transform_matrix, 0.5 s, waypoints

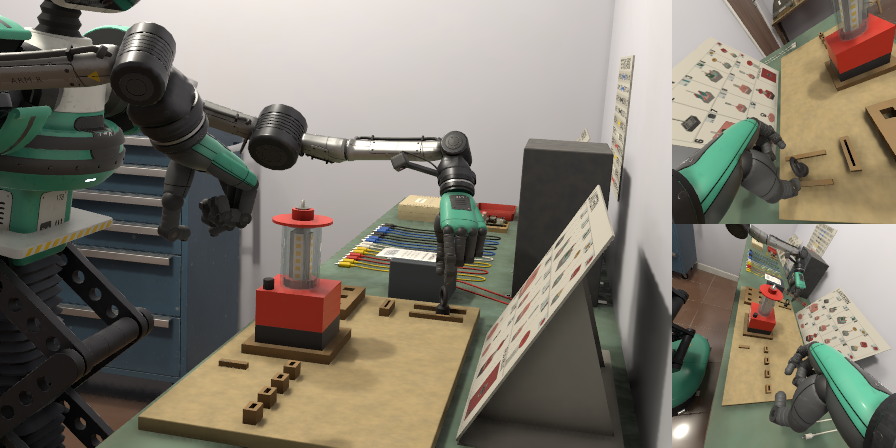R 446 -368 236, -15 9 -99, 48 88 1, 15, tips 18 26 107, 17 68 108, 6 44 74, -10 41 66, -22 39 60. L 656 186 92, -7 -3 -100, -31 95 -1, 32, tips 15 -14 124, 15 -79 125, 6 -44 75, -10 -40 66, -21 -39 60. Base. Camera 800 -1215 438, -23 95 -19, 97 24 4
right matrix: -0.865 0.480 -0.147 0.446 0.472 0.877 0.087 -0.368 0.171 0.006 -0.985 0.236; gripper: 0.015; thumb: 0.018 0.026 0.107; index: 0.017 0.068 0.108; middle: 0.006 0.044 0.074; ring: -0.010 0.041 0.066; little: -0.022 0.039 0.060
left matrix: -0.947 -0.314 -0.066 0.656 -0.313 0.949 -0.028 0.186 0.072 -0.006 -0.997 0.092; gripper: 0.032; thumb: 0.015 -0.014 0.124; index: 0.015 -0.079 0.125; middle: 0.006 -0.044 0.075; ring: -0.010 -0.040 0.066; little: -0.021 -0.039 0.060
base: 0.000 0.000 0.000

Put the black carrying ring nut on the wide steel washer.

right matrix: -0.865 0.478 -0.153 0.446 0.472 0.878 0.078 -0.367 0.172 -0.005 -0.985 0.236; gripper: 0.016; thumb: 0.017 0.026 0.107; ring: -0.010 0.041 0.065; little: -0.021 0.039 0.059
left matrix: -0.944 -0.323 -0.062 0.657 -0.322 0.947 -0.020 0.186 0.065 0.001 -0.998 0.057; gripper: 0.033; index: 0.015 -0.080 0.125
